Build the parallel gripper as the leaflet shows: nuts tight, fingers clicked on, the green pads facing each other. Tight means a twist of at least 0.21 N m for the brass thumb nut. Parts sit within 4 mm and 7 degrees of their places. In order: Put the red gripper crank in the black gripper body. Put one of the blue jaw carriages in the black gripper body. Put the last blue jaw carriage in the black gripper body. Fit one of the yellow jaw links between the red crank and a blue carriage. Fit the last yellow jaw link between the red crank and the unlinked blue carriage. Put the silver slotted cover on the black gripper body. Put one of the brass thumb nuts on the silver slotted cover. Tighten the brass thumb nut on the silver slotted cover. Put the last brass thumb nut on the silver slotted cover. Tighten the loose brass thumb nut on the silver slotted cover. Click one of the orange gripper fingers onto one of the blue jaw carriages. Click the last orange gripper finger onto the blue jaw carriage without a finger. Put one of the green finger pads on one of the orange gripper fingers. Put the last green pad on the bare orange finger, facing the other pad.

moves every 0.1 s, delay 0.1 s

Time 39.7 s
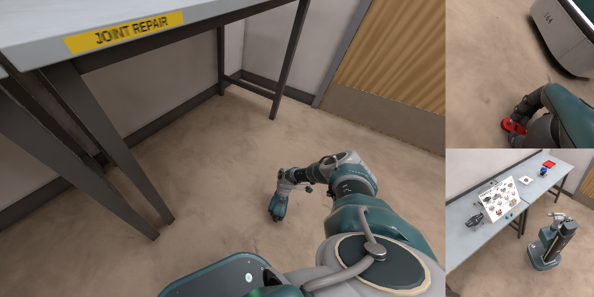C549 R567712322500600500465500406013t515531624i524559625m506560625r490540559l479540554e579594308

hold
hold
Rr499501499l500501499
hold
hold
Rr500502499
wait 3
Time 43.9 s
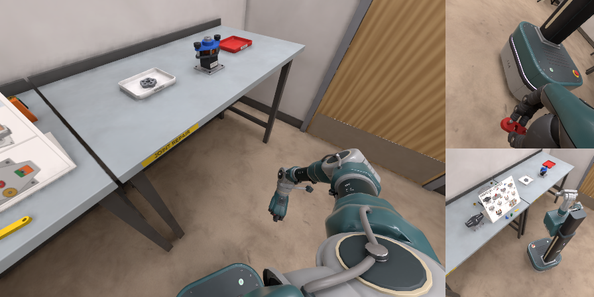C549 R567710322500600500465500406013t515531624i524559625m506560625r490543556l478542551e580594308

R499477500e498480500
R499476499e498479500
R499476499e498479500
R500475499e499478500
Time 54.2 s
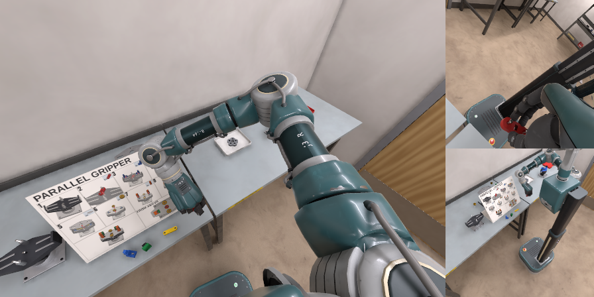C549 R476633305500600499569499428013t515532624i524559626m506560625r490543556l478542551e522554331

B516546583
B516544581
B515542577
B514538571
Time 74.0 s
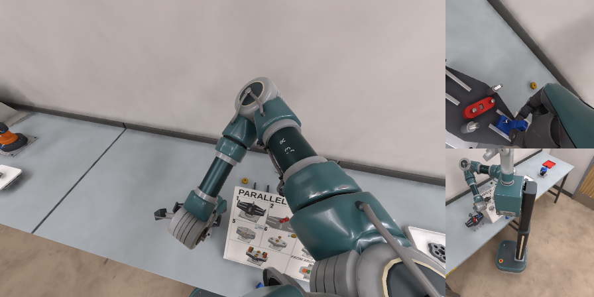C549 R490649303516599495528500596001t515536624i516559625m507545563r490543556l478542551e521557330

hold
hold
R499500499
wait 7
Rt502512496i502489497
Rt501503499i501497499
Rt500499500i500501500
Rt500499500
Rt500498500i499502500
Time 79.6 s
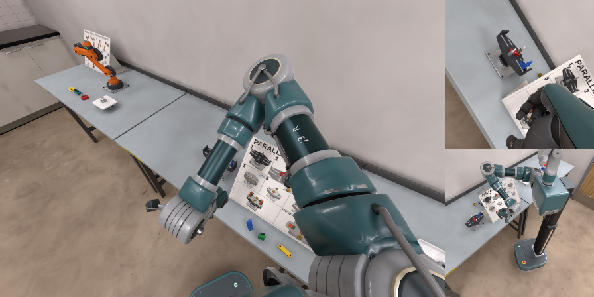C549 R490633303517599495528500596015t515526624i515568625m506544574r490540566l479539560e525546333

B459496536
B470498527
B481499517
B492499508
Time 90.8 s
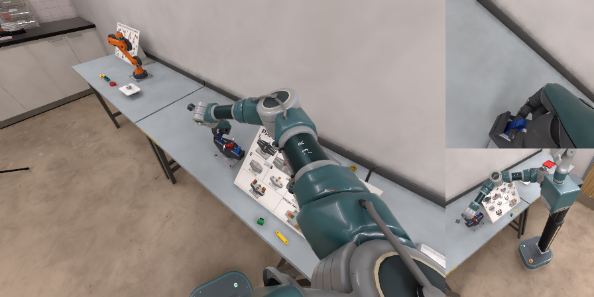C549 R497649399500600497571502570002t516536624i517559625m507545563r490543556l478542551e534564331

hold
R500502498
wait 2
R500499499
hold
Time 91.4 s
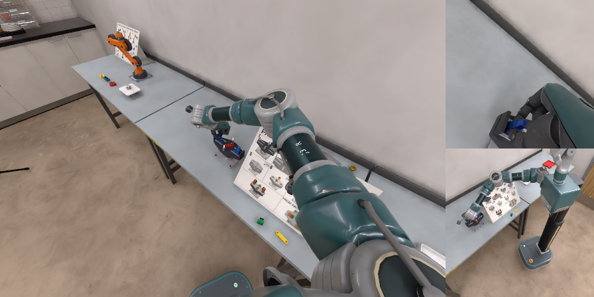C549 R497649399503600499571498570002t516536624i517559625m507545563r490543556l478542551e533564331

hold
hold
R500499498
hold
hold
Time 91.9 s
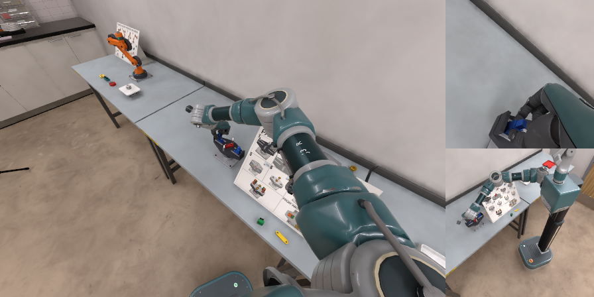C549 R497649399503600499571498570002t516536624i517559625m507545563r490543556l478542551e533564331

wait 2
Rt501508498i500493498
Rt499500500i500499500
Rt500499500i500501500
Rt500499500i500501500
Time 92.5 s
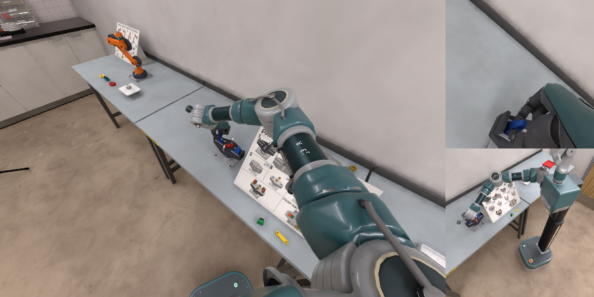C549 R497649398503600499571498570004t516534624i516560625m507545563r490543556l478542551e533564330

Rt500499500i500502500
Rt500498500i500503500
Rt500493500i500506500m500498503r500498504l500499503
R499499499i499504500m500499504r500499503
Ri499503500m500498507r500498507l501498506
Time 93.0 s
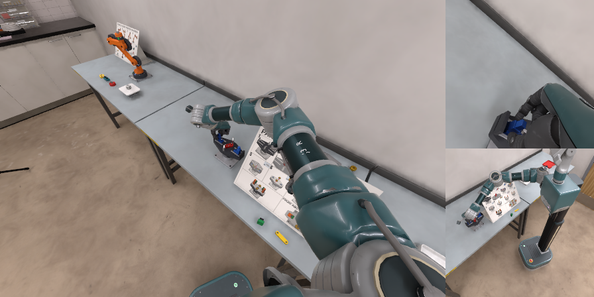C549 R497649398503600499571498570009t516531625i516564625m507545563r490542557l478542551e533564330

Rm500499507r500499505l501499503
Rm500498504r500500504l500500503
Rm500500502r500500502l500500502
R500500498m500501502r500500502
R500502498m500501502
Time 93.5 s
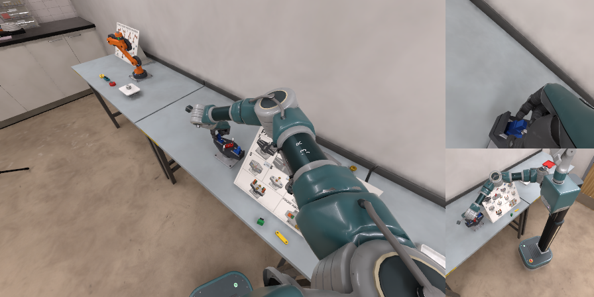C549 R497649399503600499571498570013t516526624i515567625m507542571r490541564l478540557e533564330

R500495498r500499501l501500501
R500480498m500501501
R500465499r500500501
R501458499500500501500l500499501
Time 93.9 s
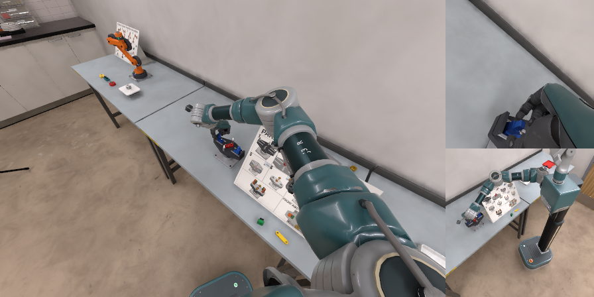C549 R497648398503600499571498570014t516526624i515567625m507543573r490540566l479540559e534562330

R500466499
R500482499499500500500
hold
R499499499
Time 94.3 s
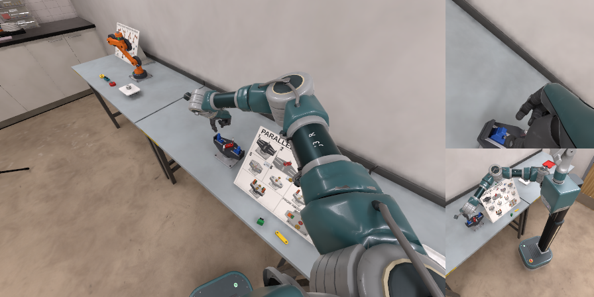C549 R497634398502600499571499570014t516526624i515567625m507544574r490540566l479539560e537555331

hold
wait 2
R500499498
hold
hold
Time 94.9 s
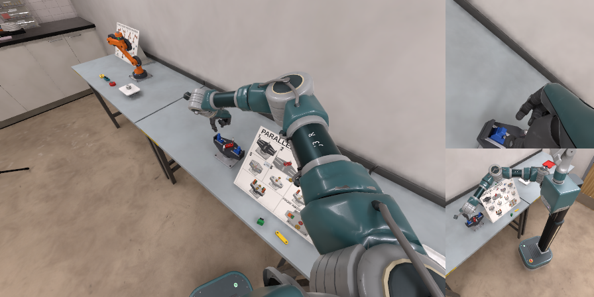C549 R497634398502600498571500570014t516526624i515567625m507544574r490540566l479539560e537555331

Rt499499500i499502501
Rt499491502i499511502
Rt499478502i499525502
Rt500469499i500531498
Rt501472497i501525496
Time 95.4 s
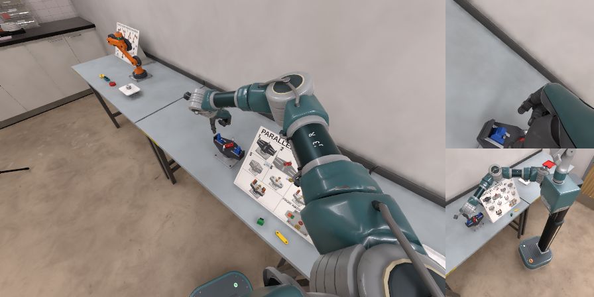C549 R497634398502600498571500570040t514510627i514588628m507544574r490540566l479539560e537555331

hold
hold
Rt500498499
hold
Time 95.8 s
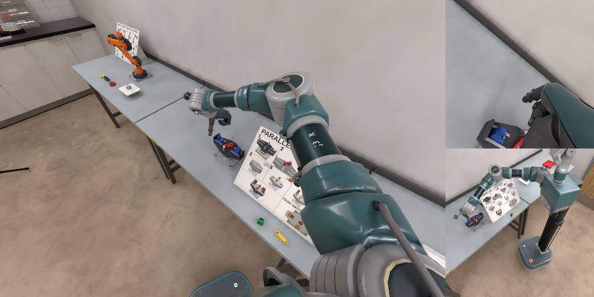C549 R497634398502600498571500570071t515488623i515606624m507544574r490540566l479539560e537555331

hold
hold
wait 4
R503496486t500511502i500489502
R508494472499500499500t500516502i500484501
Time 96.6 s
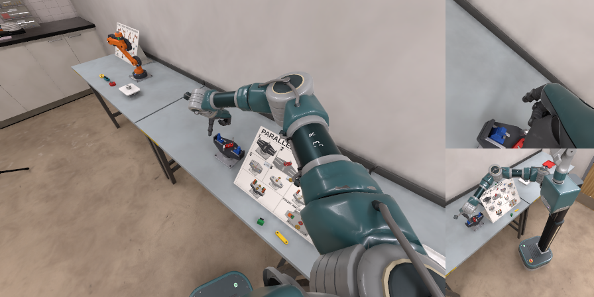C549 R497634398502600498571500570072t515488623i515606624m507544574r490540566l479539560e537555331

R514498457498501498500t500515497i500484496
R517506447496501497500t500511492i500488489
R518512440496501496500t500511484i501488483
R519514439496501496500t500509486i501490488
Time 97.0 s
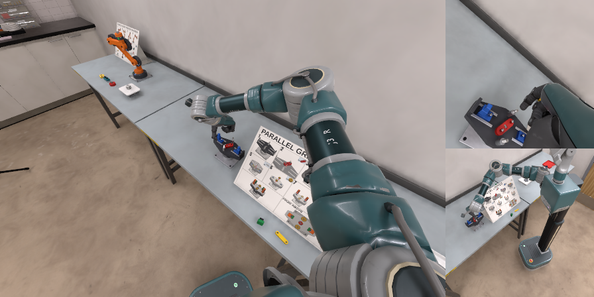C549 R501633386504600497572499570045t515505623i515587622m507544574r490540566l479539560e547551330

R519515438496501496500t501511490i501490494
R520515438495501496500t501512496i501491499
R522515439495502496500t501510499i501495500
R524515440496502496500t500502500i500497500e516506496
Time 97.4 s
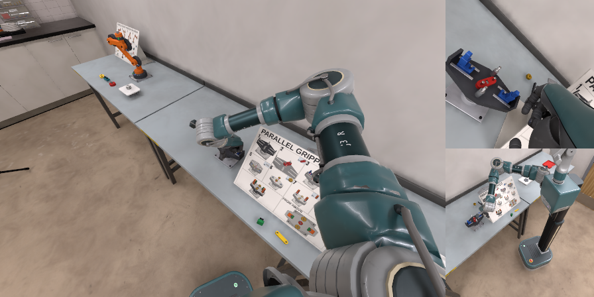C549 R509640359509599491572499569022t517521606i517571608m507544574r490540566l479539560e556552328

R526516442496501497500e515506496
R529516443496501497500t500499500i500499500
R532516445495501496500t500499500
R534515447495501496500t500502499i500496499m500500499r500500499l500500499
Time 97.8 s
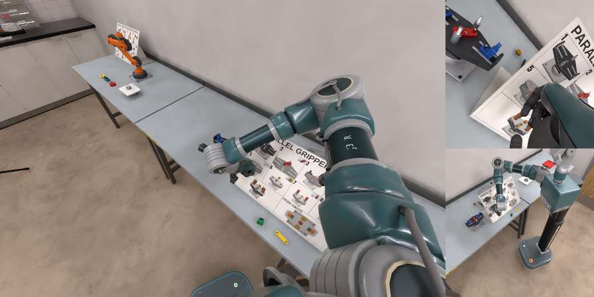C549 R519646335513598486574500568017t517523606i517568608m507544574r490540566l479539560e563555327

R536516449496502496500t500502500i500499500m499500500r500500499l500501500
R539517451496502496500t500502499i500498499
R541516453496501497500t501501500i500502500m500500501r500500501e531518483
R541516454496501497500l501500500e534521479
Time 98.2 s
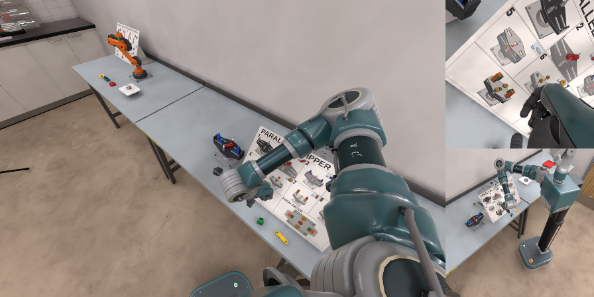C549 R532652317518597481575499566015t517525606i517566607m506544573r490540566l478539559e571561323

R539516456497501497500e535521477
R536516461497501497500e530518477
R530515467497501498500e525515478
R523516473498501498500e522515480
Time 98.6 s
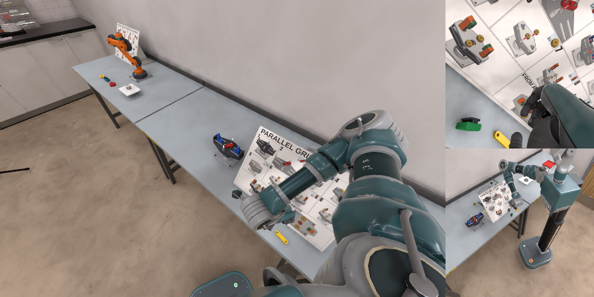C549 R548659299521595476575500566015t518526606i517568607m506544574r490540566l479539560e583569314

R515517482
R508517490499500499500
R502511496
hold
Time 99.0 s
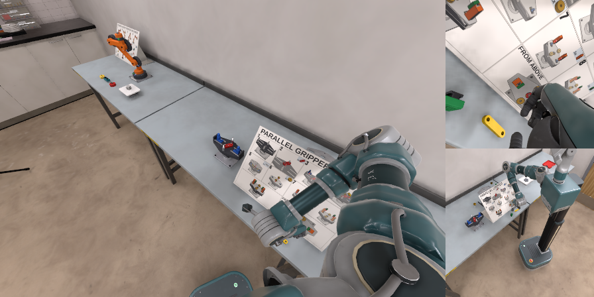C549 R557666289523594473576500565015t518526606i517568607m506544574r490540566l479539560e588575309

R499500499
hold
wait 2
R499500500
hold
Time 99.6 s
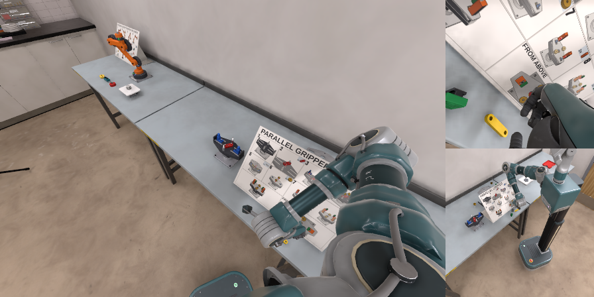C549 R558668289523593473576500565015t518526606i517568607m506544574r490540566l479539560e588575309

hold
R499500499
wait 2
R498507498500501500500
R497515497500502500500
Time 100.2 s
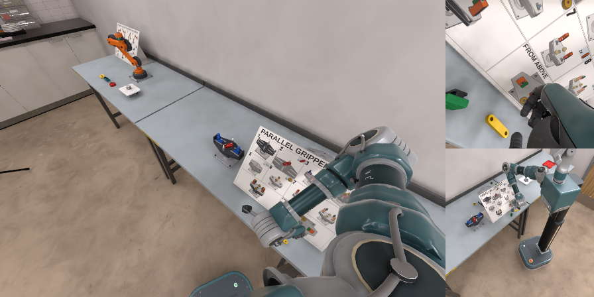C549 R557668289523593473576500565015t518526606i517568607m506544574r490540566l479539560e587575310

R496518497500503500500
R497517497
R498514497
R499511497501501500500
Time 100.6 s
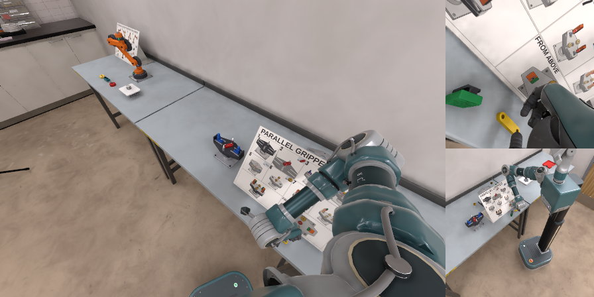C549 R556674288522593472578500563015t518526606i517568607m506544574r490540566l479539560e584580311

hold
R499502499500500500500
hold
hold
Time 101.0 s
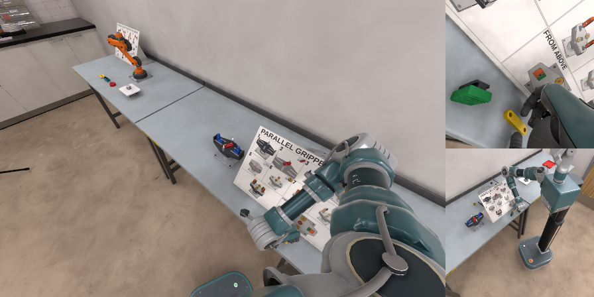C549 R556677288522593472578500562015t518526606i517568607m506544574r490540566l479539560e583582311

hold
R499501499
R499503499
R499504499
R500505499
R499500499
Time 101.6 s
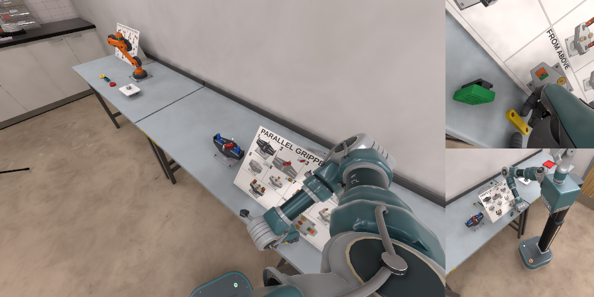C549 R556678288522593472578500562015t518526606i517568607m506544574r490540566l479539560e582582311

R499499499i500500502
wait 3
Ri499501501
Rt500501500i500500501
Rt500505501i501495501
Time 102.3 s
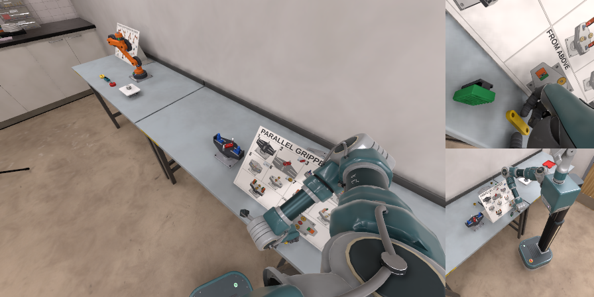C549 R556678288522593472578500562014t518526606i517567607m506544574r490540566l479539560e582582311

R500500498
Rt500504500i501495500
Ri500495500
R499500499t500502499i500495500
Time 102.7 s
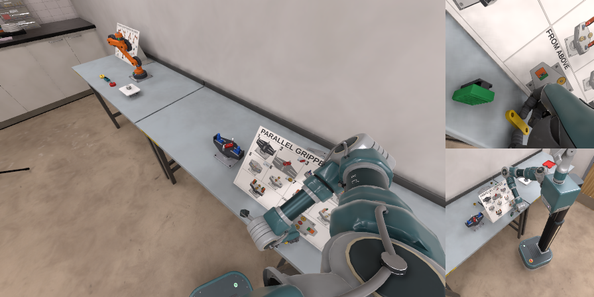C549 R556678288522593472578500562007t518531607i518562608m506544574r490540566l479539560e582582311

Rt500502500i500495500
Rt500501500i500500501
Rt500501499i500499499m500500499r500500499
Rt501503498i501496498m500500497r500500497l500500497
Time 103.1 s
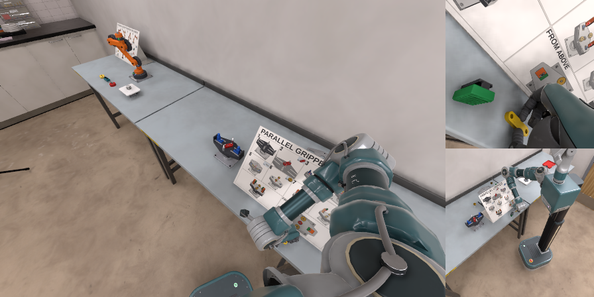C549 R556678288522593472578500562004t518532607i518558608m506544574r490540566l479539560e582582311

R500501499t501504497i501495497
Rt500502499i500497499m500500497r500500497
Rm500500497r500500497l500500498
Ri501496498m500500497r500500497l500500498
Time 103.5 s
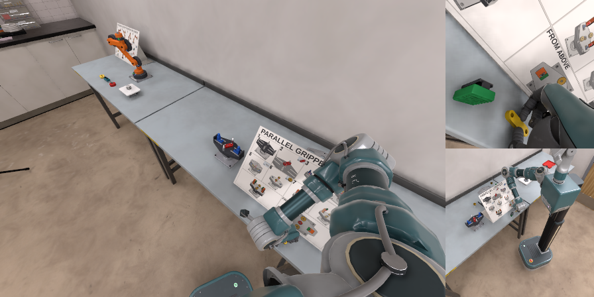C549 R556678288522593472578500562003t518533606i518558607m507544571r490540563l479540557e582582311

Rt500502499m500500497r500500497l501501498
Rt500503498i501495497m500500497r500500497l501501498
Rm500500497l500501498
Rm500500497r500501497l500500498
Rm500500497l500500498
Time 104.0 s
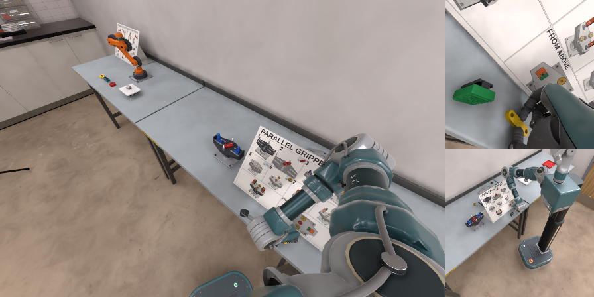C549 R556678288522593472578500562003t518533606i518558607m507544566r490540559l479541553e582582311

Rm500501498l500501498
hold
Rr499501499
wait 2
R499485500r500502500
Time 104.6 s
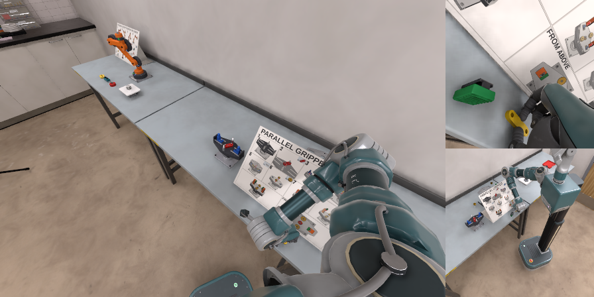C549 R556678288522593472578500562003t518533606i518558607m507545563r490542556l478542551e582582311

R497470502
R487459512t499502498i501495498
R476458524t499503498
R466464535
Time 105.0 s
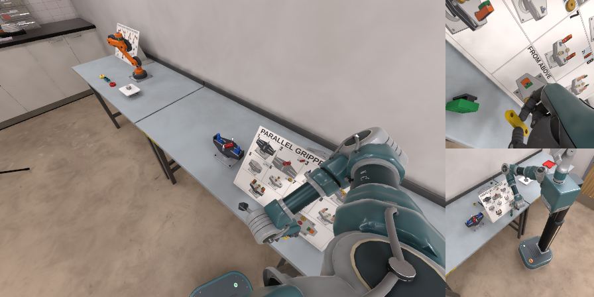C549 R553666292522594472578500562003t518533606i518559607m507545563r490543556l478542551e585577311

R460473542500500499500t500505498i501492497
R456482546
R455487546t500503499i501494498
R455490546500501500500t500502499i501496498m500500501r500499500l500500501
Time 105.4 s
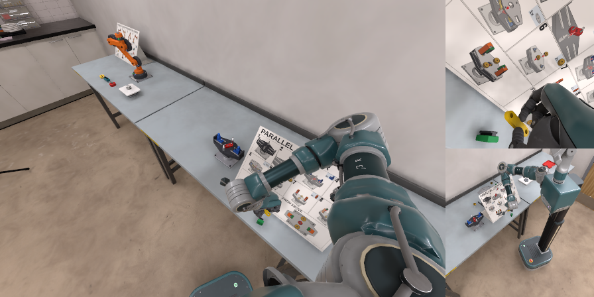C549 R537656309522593472579500562003t518533606i518558608m507545563r490543556l478542551e577571318

R456490547r500499501e464491518
R457489549501502500500t500503498i501495497
R458488550501503500500t500504498
R460487550500504500500i501494497r500500499e460485513
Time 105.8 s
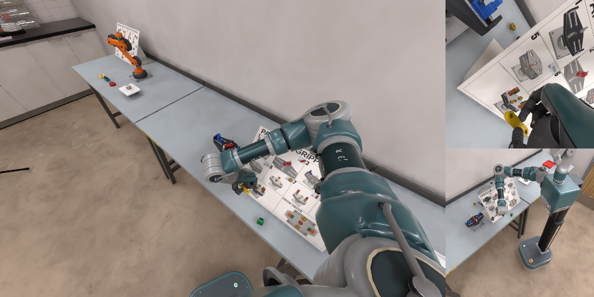C549 R520652329522593471580500560003t518533607i518558608m507545564r490542557l478542552e562569325

R463485551500505500500t499505497i501493496m500500499r500501499l501500499e460484511
R466483554501506500500t500506497e461488508
R470484555501507500500
R482484558501507501500
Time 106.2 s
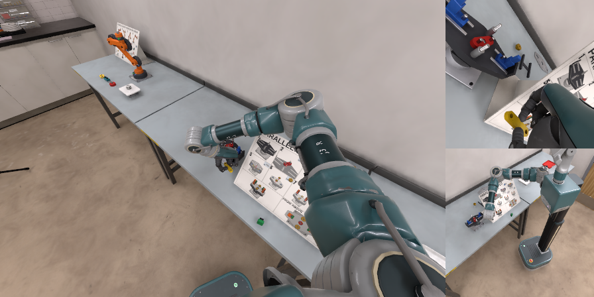C549 R506646351520593469585500553003t518533607i518558608m507545563r490543556l478542551e546564330

R497486559501506501500
R517491552
R530497543
R533506531
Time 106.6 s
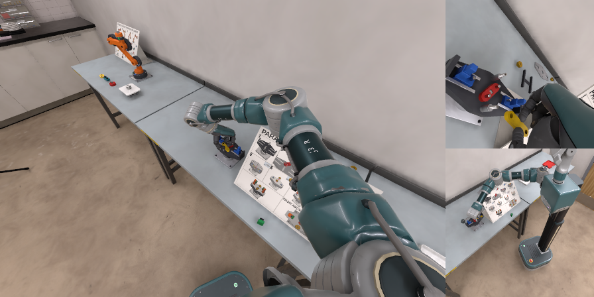C549 R507641374517593467588501547003t518533607i518558608m507545563r490543556l479542551e537563330

R526513521
R514519510501500499500
R505519503
R500513498t500505497
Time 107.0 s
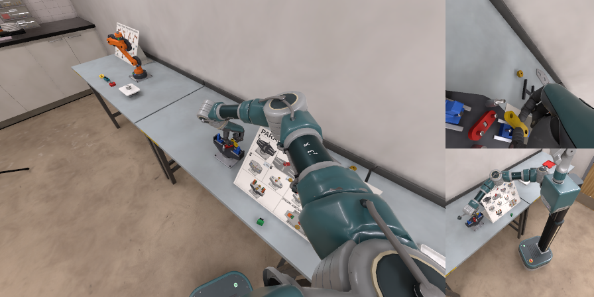C549 R516647382517593468588500547003t518533607i518558608m507545563r490543556l479542551e538565330

R499505498501500500500t500503498i501495497
Rt500502499i501496498m500500501r500499501l500500501
Rm500499502r500499502l500499502
Rm500499503
